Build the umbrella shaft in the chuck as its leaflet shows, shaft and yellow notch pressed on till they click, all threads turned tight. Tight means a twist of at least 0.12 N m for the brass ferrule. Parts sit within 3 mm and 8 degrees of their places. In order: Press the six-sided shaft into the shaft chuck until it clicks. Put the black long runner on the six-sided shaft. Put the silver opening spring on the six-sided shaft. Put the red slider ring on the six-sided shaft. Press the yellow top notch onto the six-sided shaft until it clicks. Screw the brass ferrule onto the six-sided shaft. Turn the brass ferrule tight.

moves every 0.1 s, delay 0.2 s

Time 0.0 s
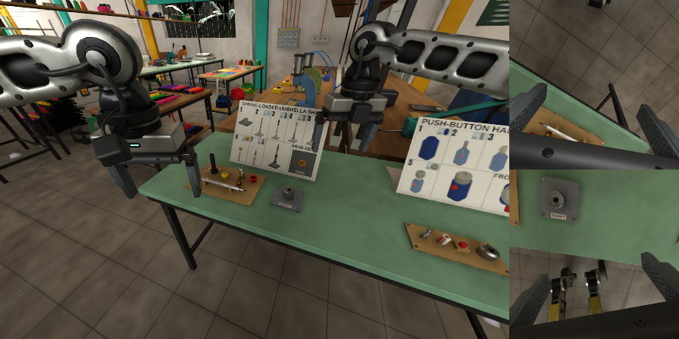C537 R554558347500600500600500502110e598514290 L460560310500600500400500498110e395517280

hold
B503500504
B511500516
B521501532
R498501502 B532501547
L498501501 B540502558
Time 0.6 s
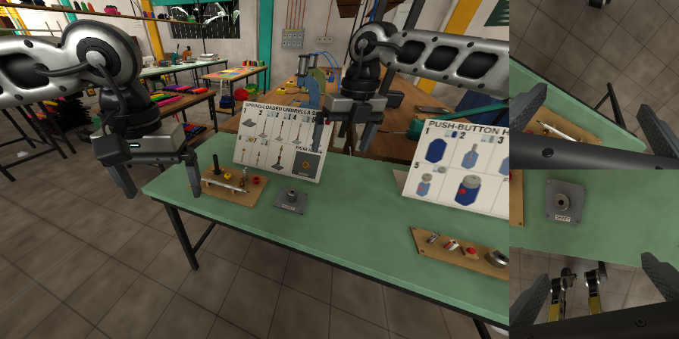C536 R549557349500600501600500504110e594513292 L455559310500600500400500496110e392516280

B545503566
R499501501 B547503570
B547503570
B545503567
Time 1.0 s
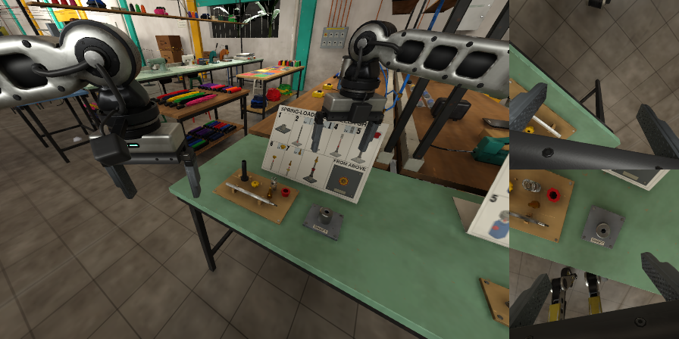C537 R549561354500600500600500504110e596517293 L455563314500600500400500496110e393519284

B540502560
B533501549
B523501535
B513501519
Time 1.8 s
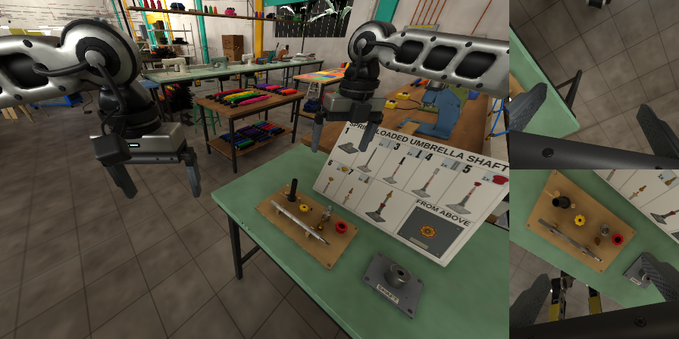C535 R554555347500600500600500500110e596511291 L459557312500600500400500499110e393513283

R501500500 B501500459
L501500500 B502500450
B502500442
L501500501 B501500435
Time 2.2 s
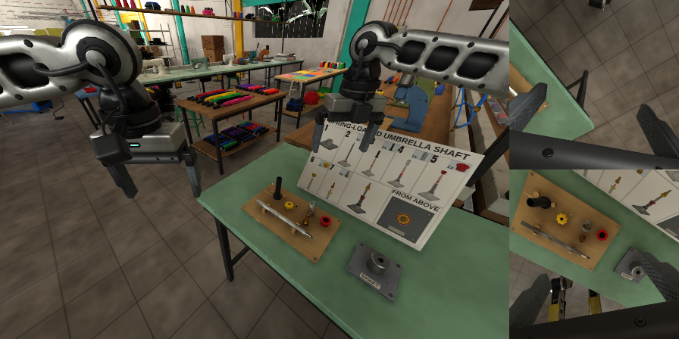C535 R556556346500600500600500499110e597512290 L460558312500600500400500501110e394514282

B501500429
R501500499 B501500425
B501500422
B501500421
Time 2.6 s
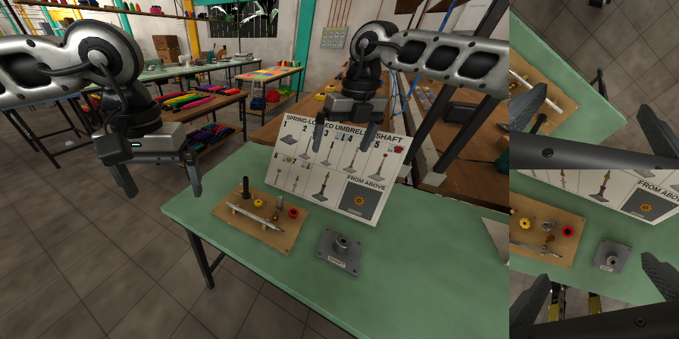C537 R557557345500600500600500500110e597513290 L461559310500600500400500500110e394515279

B502500421
B502500423
B501500427
B501500433
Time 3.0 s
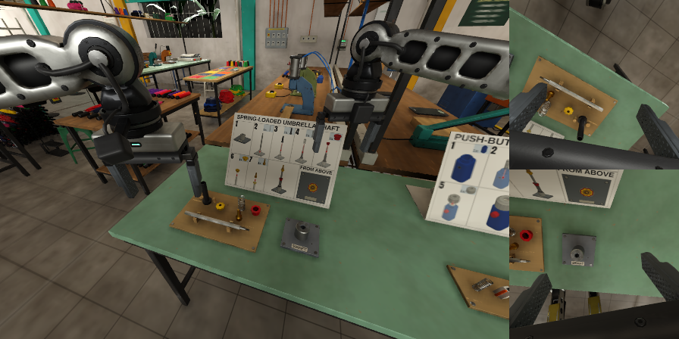C537 R556558346500600500600500498110e596514291 L460560313500600500400500502110e392516283

L500500499 B501500439
B501500446
R499500501 B501499455
B501500465
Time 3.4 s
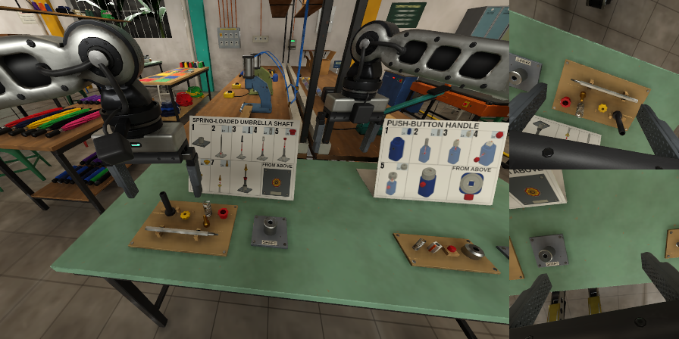C537 R557556344500600500600500500110e598512289 L462558310500600500400500500110e395514280

B500500476
R499500500 L499500500 B500500487
R498500500 L498500499
hold
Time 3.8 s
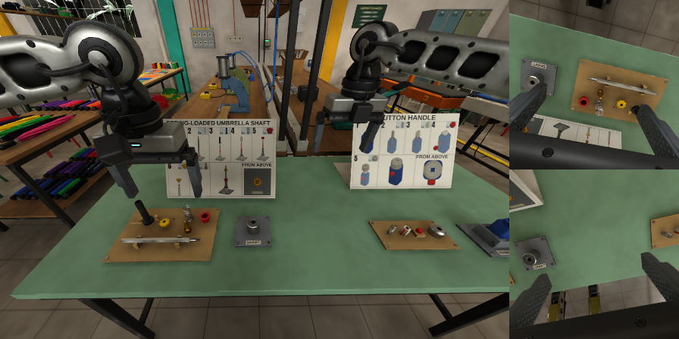C535 R552552347500600500600500501110e595508291 L457554311500600500400500498110e392511282

hold
hold
L501500500
hold
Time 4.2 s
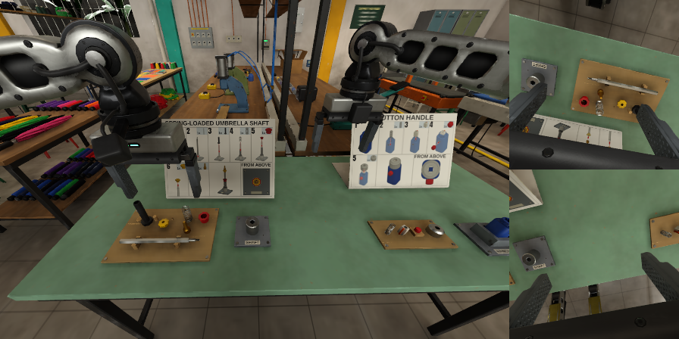C535 R551552348500600500600500501110e595508291 L457554311500600500400500498110e392511282

hold
R503500492 L499503501500498500500
R507500483 L497506502501495501492
R512500469 L494511503501490502500
R516500456 L492516504502486502487
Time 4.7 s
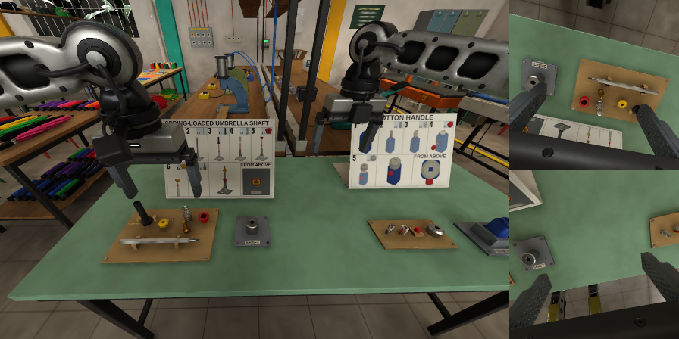C535 R552552346500600500600500501110e596509290 L457555311500600500400500497110e392511282

R519499450 L490520505502483502500
R519499452 L489521506503482502493
R514500463 L489522506503482502500
R509500477 L489522506502482503494
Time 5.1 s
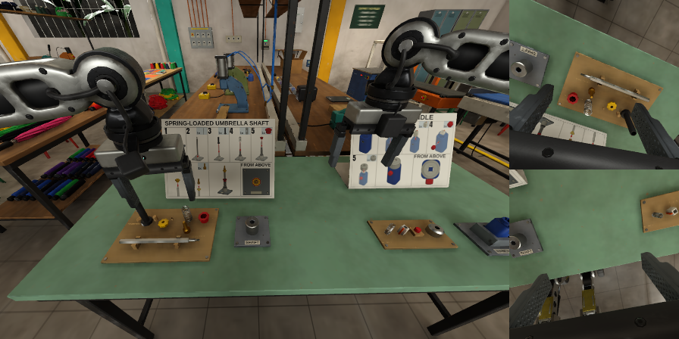C535 R557552332500600501600500501110e609510279 L454560312497600502402498482095e390513281

R504500489 L489521506502482503500
L489520506503482502493
L489520506503483502500
L490521506502483502493e499504500
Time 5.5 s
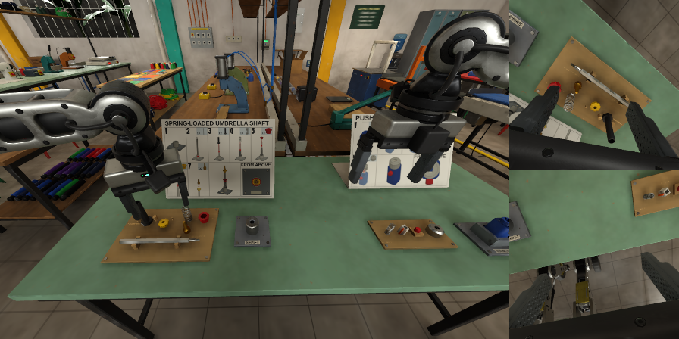C535 R562552318500600501600500501110e615513271 L449569315493600504411495455082e389517281

L490522506502482503500
L489521505503481503494
L489521505503482502500
L489521505502482502493
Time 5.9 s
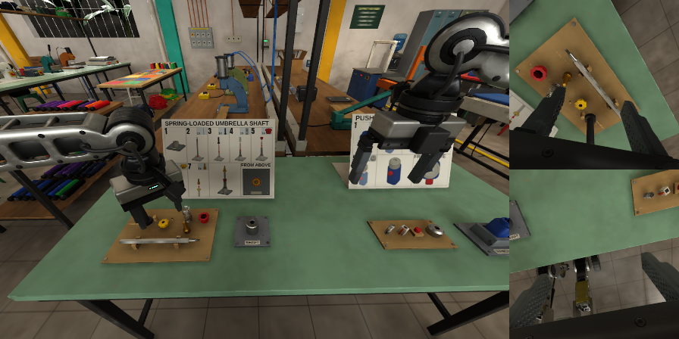C537 R565560315500600500600500502110e619520269 L448586313488599505427495432068e392527276

L489521505502482503500
L490521505503483503494
L490520505503483502500
L489520505502482502493
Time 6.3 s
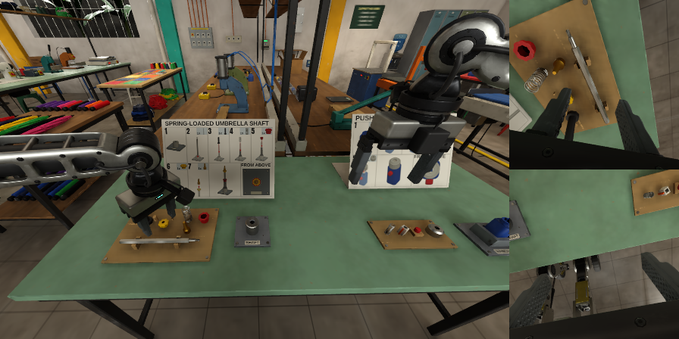C537 R565560315500600500600500502110e619520269 L442597316482598504452495413055e392531276

L489521506502482502500
L490522505503482503494
L490521505503483503500
L490518504502484502500
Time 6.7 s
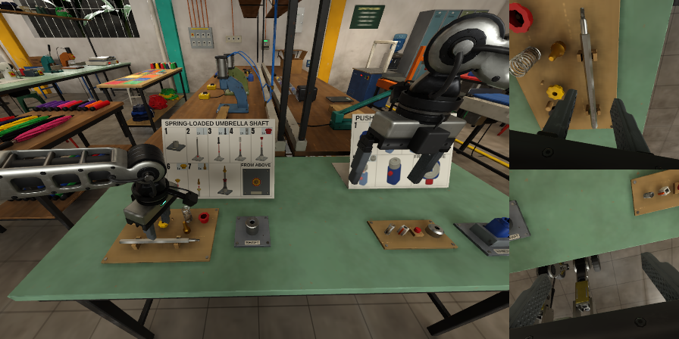C537 R565560315500600500600500502110e619520269 L438606318478598502477497403042e392535277

L493513503501488501500
L496509502501493501500
L498504501501497501500
L499501500501499500497
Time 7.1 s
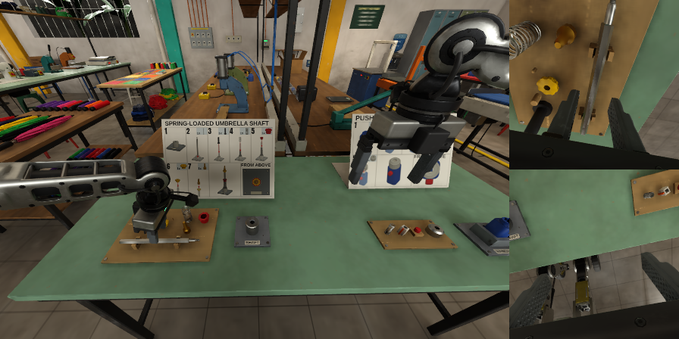C537 R565560315500600500600500502110e619520269 L434613320475597499498499400036e393539278

hold
hold
hold
hold
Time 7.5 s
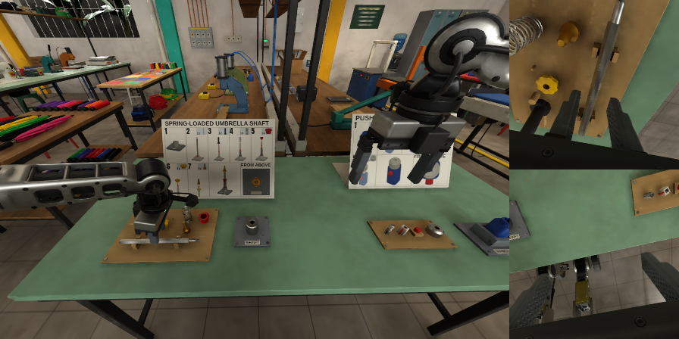C537 R565560315500600500600500502110e619520269 L433615320474597500503500400033e393540278

L500503500
L498507500
L496514500499500500500
L495518500
L495519500e502503502
Re500497499 L496516500e501503502
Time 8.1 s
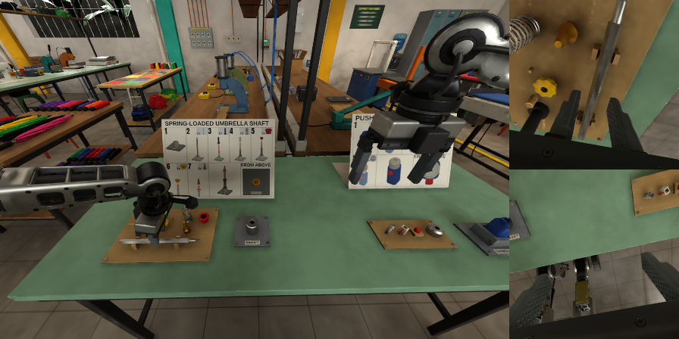C537 R565560315500600500600500502110e619520269 L432618320474597499503500400033e393541278

L497510500
L499507500
L499503500
hold
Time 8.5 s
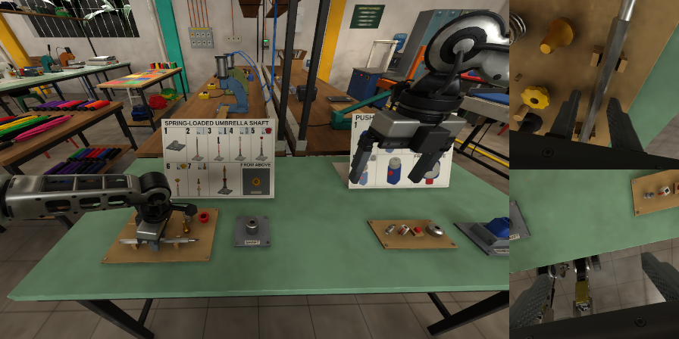C535 R562552318500600500600500501110e615512271 L428617324474597499502499400033e391535283

L500500500500500500467
L500500500
hold
hold
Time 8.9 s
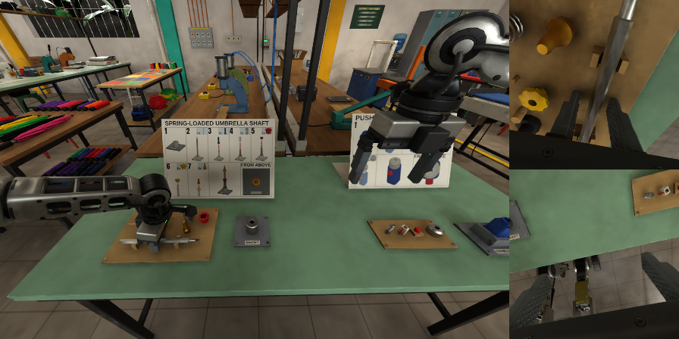C535 R562552318500600500600500501110e615512271 L428618325474597499502500400019e391535284

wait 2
L500494500
L500487500
L502478500
L504472500500500498500
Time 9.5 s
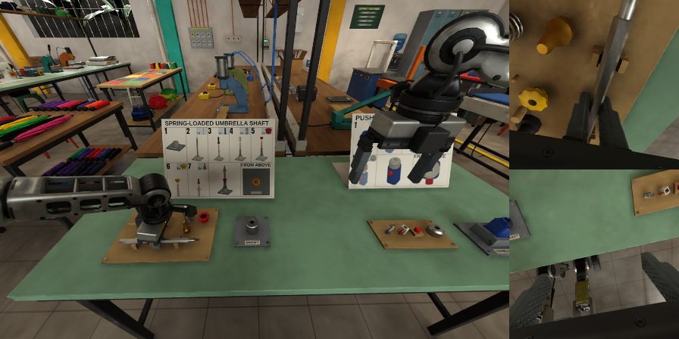C535 R562552318500600500600500501110e615512271 L427617325474597499502499400012e390535283

L511473502500500492500
L518477503500500487500
L522483504500500485500
L525486504500500483500
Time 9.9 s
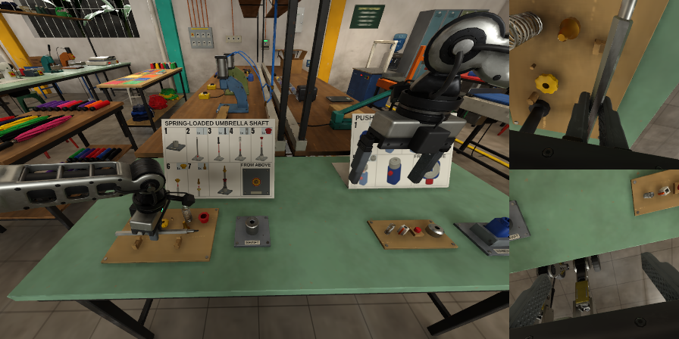C535 R562552318500600500600500501110e615512271 L430606325480598499502500400012e388531281

L526486504500500481500
L527485505501500481500
L527486505501500481500
L527486504500500481500
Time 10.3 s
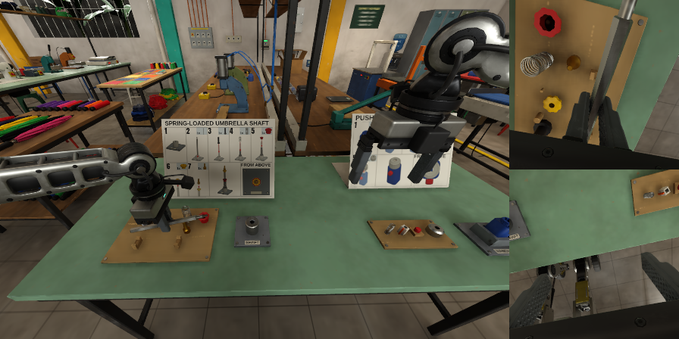C535 R562552318500600500600500501110e615512271 L440599326505600499501499400012e386531279

L526485504500500481500
L527485504500500481500
L527485504500500482500
L527485505501500482500e500503500
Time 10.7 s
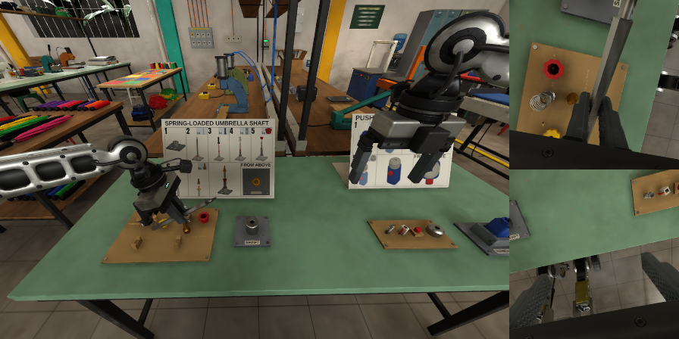C535 R562552318500600500600500501110e615512271 L452593328532595500501500400012e385532277

L527487505501500481500
L528489505500500481500
L529491505500500481500
L529492505501500481500
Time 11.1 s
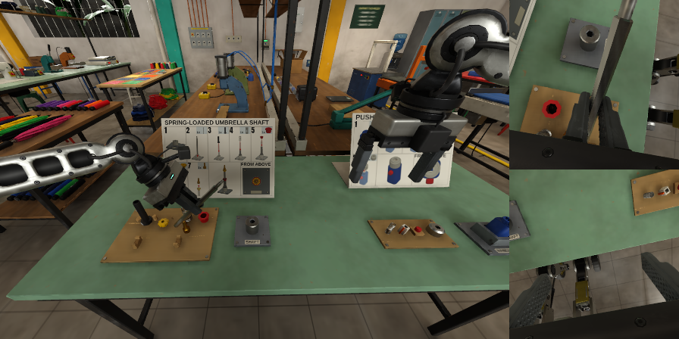C535 R562551318500600500600500501110e615512271 L462587330554584501501500400012e384534277

L528491505501500481500
L528491505500500481500
L529491505500500481500
L528491505500500482500
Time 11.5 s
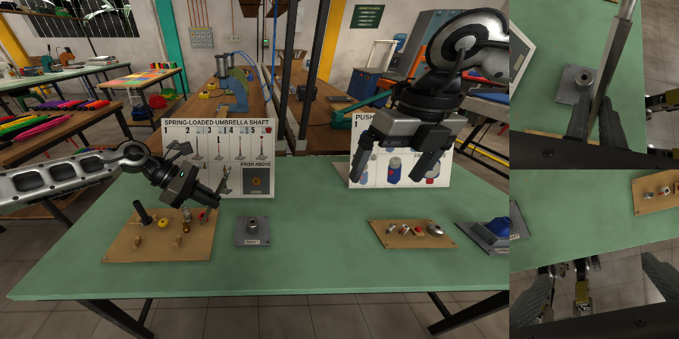C535 R562551318500600500600500501110e615511271 L476582333578563501501500400012e386541278

L527491504501500482500
L527493505501499483500
L527498505500499487500
L525502504500500491500
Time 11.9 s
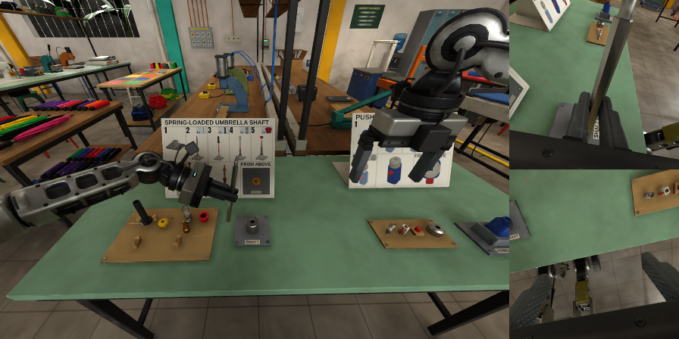C535 R562551318500600500600500501110e615511271 L489578335592539500500500400012e391551280

L519504503
L512504502
L506503501
hold
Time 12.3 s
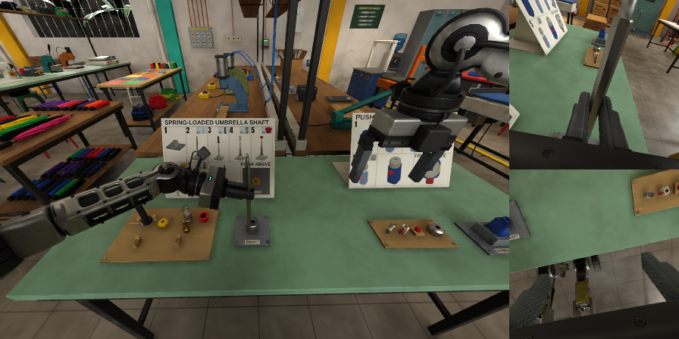C535 R562551318500600500600500501110e615511271 L499578336597526501501500400012e398558282

hold
hold
L499501500
L499503501500501500500
L499506501
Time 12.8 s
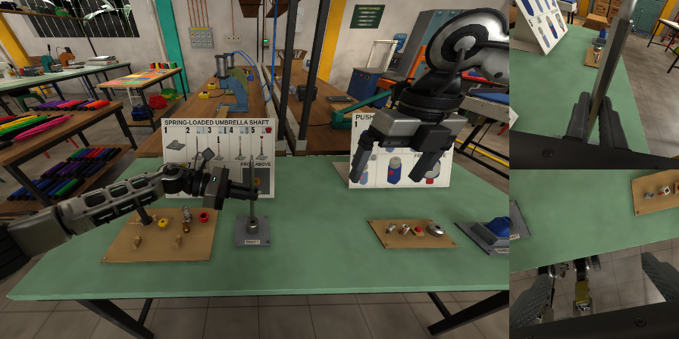C535 R562551318500600500600500501110e615511271 L501579337597526501501500400012e399559283

L500509500
L500511500
L500513499
L500516500500500500500
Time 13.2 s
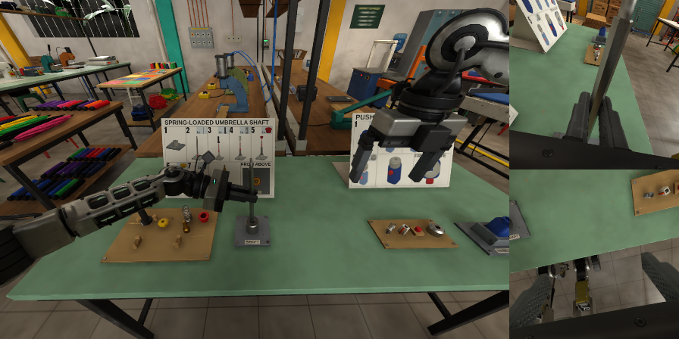C535 R562551318500600500600500501110e615511271 L500582337597526500500500400012e400560283

L500515501
L500514500e504503499
L500512500
L500510500
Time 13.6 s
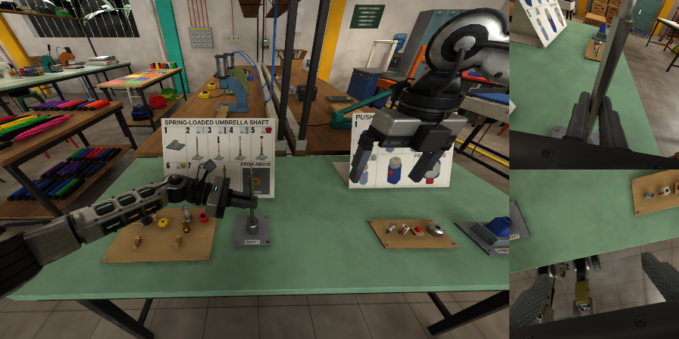C535 R562551318500600500600500501110e615511271 L500588337597525500500500400012e401563282

L499510500
L500512500
L500513500
hold
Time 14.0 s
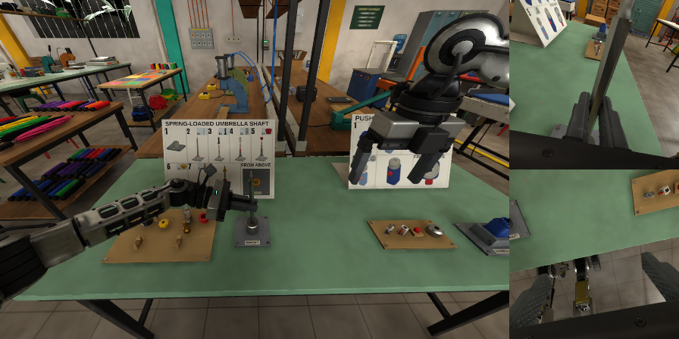C536 R563558318500600500600500501110e616517271 L502596338597524499499500400013e403570283

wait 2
L499510500
L499508500
L499505500
L499501500
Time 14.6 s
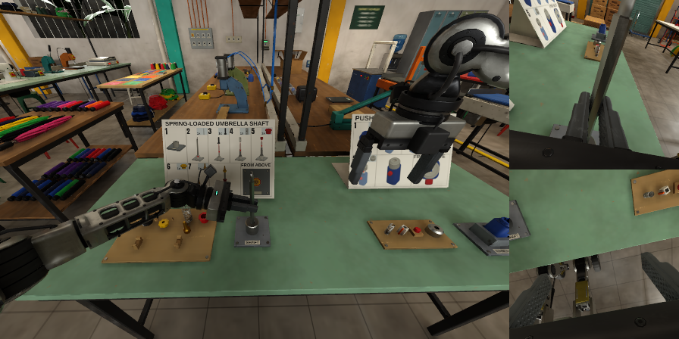C536 R563557318500600500600500501110e616517271 L502596337597523499499500400012e404571283

L499499500
L499498501
L499497501
hold
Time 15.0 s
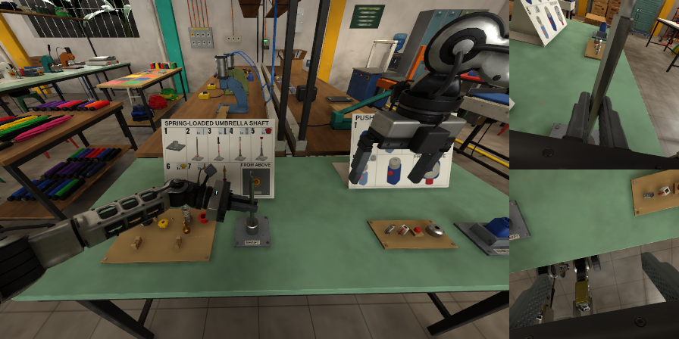C535 R562552318500600500600500501110e615512271 L501591337597525500500500400012e402565282

hold
L500500500
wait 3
L500500500500500500517
hold
hold
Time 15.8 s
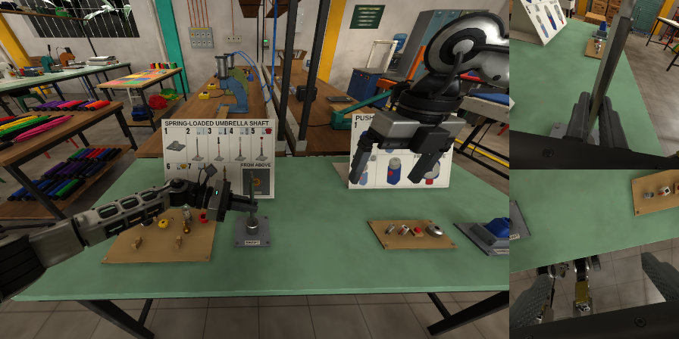C537 R565560315500600500600500502110e619519269 L503599333597526501501500400012e406572277

hold
L497500500
L490497500
L480494500
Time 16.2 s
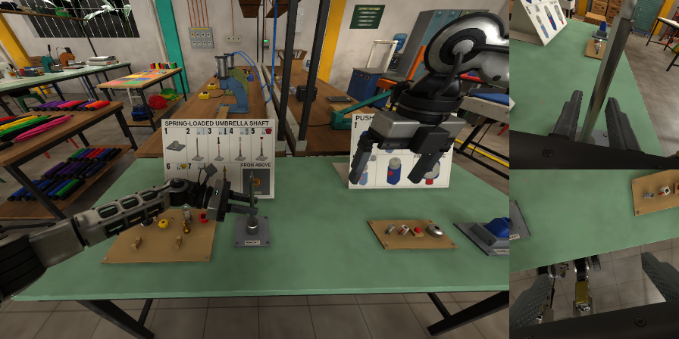C537 R565560315500600500600500502110e619519269 L503599333597526501501500400029e406572277

L466494501500499501500
L455495501500498502503
L450497502500497503500
L449499503499496504500
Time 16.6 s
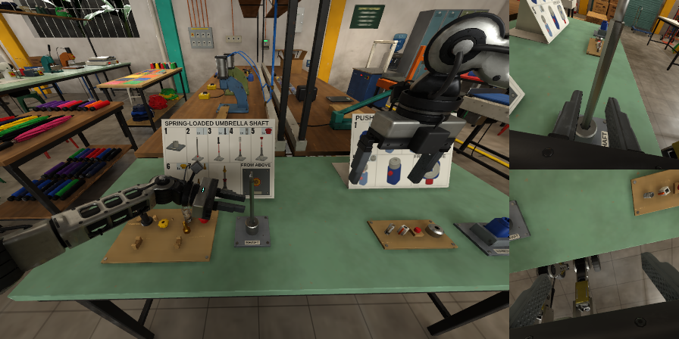C537 R565560315500600500600500502110e619519269 L492596334596527502502500400031e401570274

L448499503499496504500
L448499503499496504500
L448499503499496503500
L447500502499496504503e485486486
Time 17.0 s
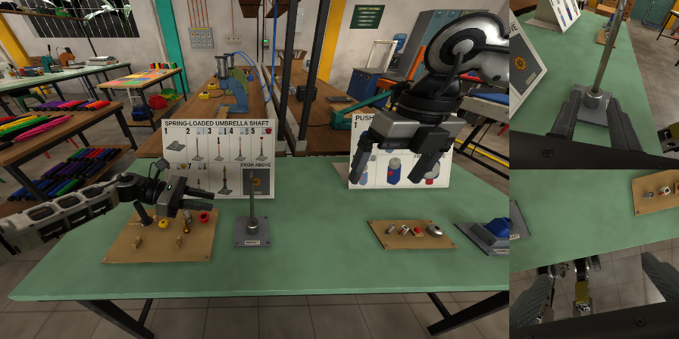C537 R565560315500600500600500502110e619519269 L469596334594532507508499400032e391565266

L446500503500496504500e487486487
L446499503500496504500e490489490
L447500503499496504500e492490490
L447499503499496504500
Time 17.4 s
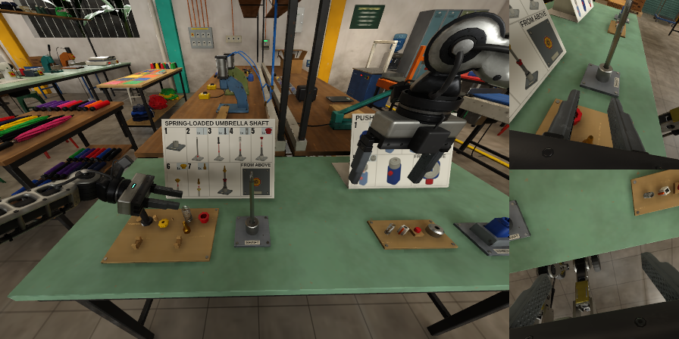C535 R562552318500600500600500501110e615512271 L443588340592537512513499401035e380552265

L448499503499496504500
L448500503500496504503
L449501503500496504500
L455505503499496504500
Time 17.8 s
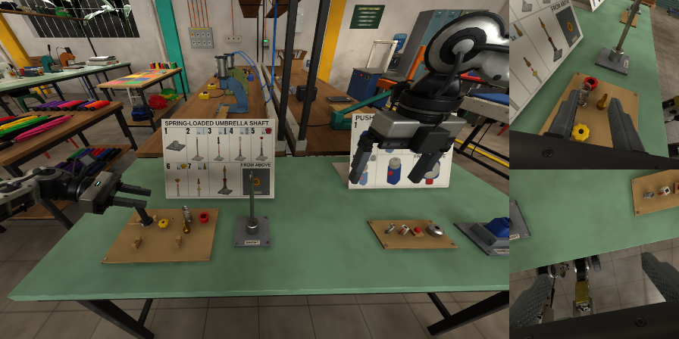C535 R562552318500600500600500501110e615512271 L420587341589543517520499402035e378548261

L468514503499496504500
L481519503500497504500
L493520503500498503500
L500515502500498502500
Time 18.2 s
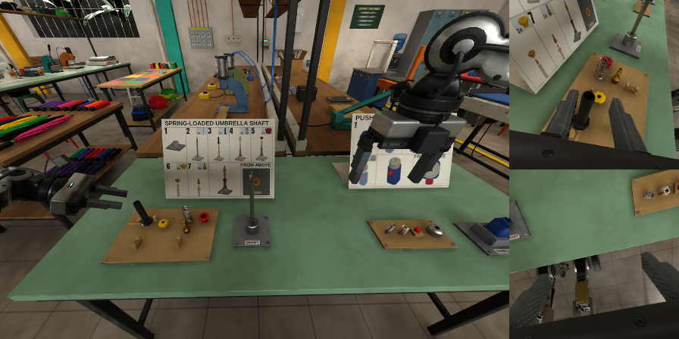C535 R562552318500600500600500501110e615512271 L404590342585547522525500403038e378548263

L502508501
hold
hold
L504501501
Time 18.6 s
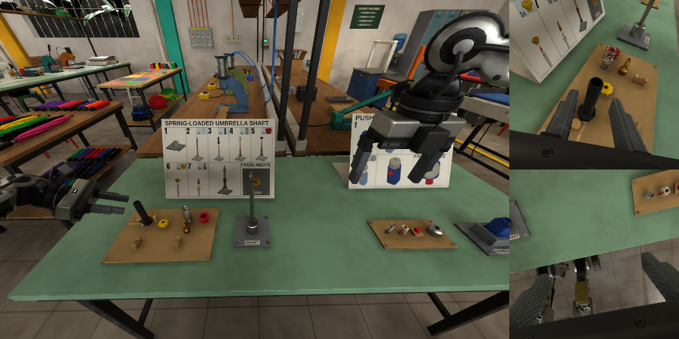C535 R562552318500600500600500501110e615512271 L402596343583550524527500404038e379550264

L507503502
L512507503499500500500
L516509504
L517510505
